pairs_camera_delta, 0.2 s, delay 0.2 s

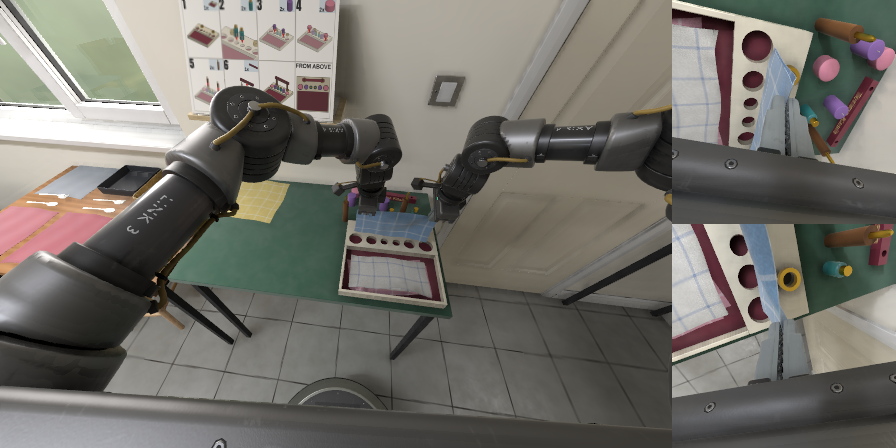R 292 -22 676, 5 41 91, 14 -90 40, 2. L 94 -43 696, 5 41 91, 14 -90 40, 2. Base. Head 3 49. Camera 1446, 0 -66 -75

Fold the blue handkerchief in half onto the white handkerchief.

R: position x=-2 y=+23 z=+6 rotation rx=+0.0 ry=+0.0 rz=+0.1 grip=-2 | L: position x=-2 y=+23 z=+5 rotation rx=+0.0 ry=-0.3 rz=+0.4 grip=-2
